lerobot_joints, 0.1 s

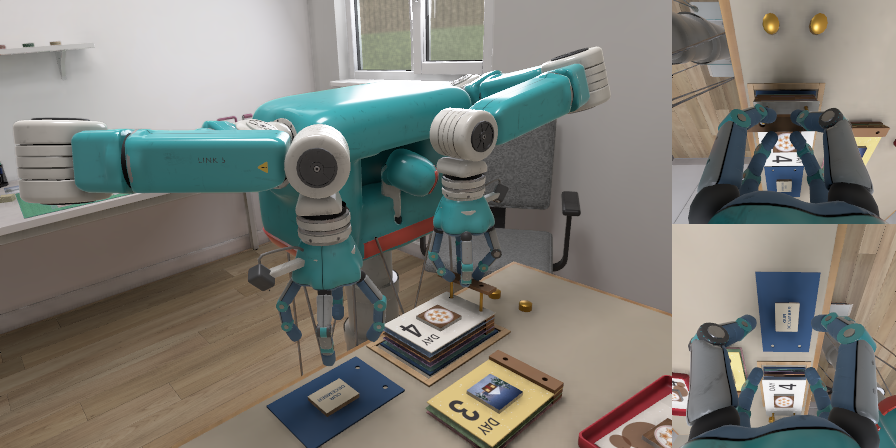R joints 73 93 -62 127 102 -86 -84, 353 -360 972, 0 -1 -100, -72 70 0, 80, tips 0 -47 123, 46 0 123, 0 46 123, -46 0 123. L joints 108 10 -81 85 -78 82 141, 345 -106 954, 2 0 -100, 71 71 2, 25, tips 0 19 122, 20 0 123, 0 -19 123, -18 0 122. Torso joints 402. Base. Camera 780 -653 1308, -76 55 -36, 61 79 -8
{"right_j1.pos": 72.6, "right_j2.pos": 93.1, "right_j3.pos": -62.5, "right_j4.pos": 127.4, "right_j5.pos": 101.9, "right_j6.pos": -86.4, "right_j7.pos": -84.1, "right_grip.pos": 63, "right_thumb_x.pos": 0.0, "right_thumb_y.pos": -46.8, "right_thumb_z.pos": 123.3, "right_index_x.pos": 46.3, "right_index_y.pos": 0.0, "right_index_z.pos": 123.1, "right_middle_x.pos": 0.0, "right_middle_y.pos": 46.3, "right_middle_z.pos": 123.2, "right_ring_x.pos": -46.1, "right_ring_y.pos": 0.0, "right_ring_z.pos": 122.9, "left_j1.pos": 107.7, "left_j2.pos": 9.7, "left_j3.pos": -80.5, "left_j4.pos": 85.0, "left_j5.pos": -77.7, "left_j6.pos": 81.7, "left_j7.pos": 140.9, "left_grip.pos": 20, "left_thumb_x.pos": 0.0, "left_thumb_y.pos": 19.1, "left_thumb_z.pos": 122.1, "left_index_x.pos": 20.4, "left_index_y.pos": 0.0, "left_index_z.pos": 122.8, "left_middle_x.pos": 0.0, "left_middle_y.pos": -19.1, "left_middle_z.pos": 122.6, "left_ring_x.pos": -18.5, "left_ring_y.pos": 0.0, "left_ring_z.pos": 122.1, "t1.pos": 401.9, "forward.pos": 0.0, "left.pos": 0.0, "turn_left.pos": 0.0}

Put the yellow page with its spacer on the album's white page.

{"right_j1.pos": 72.6, "right_j2.pos": 93.1, "right_j3.pos": -62.5, "right_j4.pos": 127.4, "right_j5.pos": 101.9, "right_j6.pos": -86.4, "right_j7.pos": -84.1, "right_grip.pos": 63, "right_thumb_x.pos": 0.0, "right_thumb_y.pos": -46.5, "right_thumb_z.pos": 123.0, "right_index_x.pos": 46.6, "right_index_y.pos": 0.0, "right_index_z.pos": 122.9, "right_middle_x.pos": 0.0, "right_middle_y.pos": 46.8, "right_middle_z.pos": 123.0, "right_ring_x.pos": -46.5, "right_ring_y.pos": 0.0, "right_ring_z.pos": 122.9, "left_j1.pos": 107.5, "left_j2.pos": 9.9, "left_j3.pos": -80.7, "left_j4.pos": 85.1, "left_j5.pos": -77.9, "left_j6.pos": 81.6, "left_j7.pos": 140.7, "left_grip.pos": 8, "left_thumb_x.pos": 0.0, "left_thumb_y.pos": 12.7, "left_thumb_z.pos": 119.1, "left_index_x.pos": 8.4, "left_index_y.pos": 0.0, "left_index_z.pos": 117.4, "left_middle_x.pos": 0.0, "left_middle_y.pos": -7.1, "left_middle_z.pos": 117.5, "left_ring_x.pos": -9.0, "left_ring_y.pos": 0.0, "left_ring_z.pos": 117.6, "t1.pos": 401.9, "forward.pos": 0.2, "left.pos": 0.0, "turn_left.pos": 0.0}
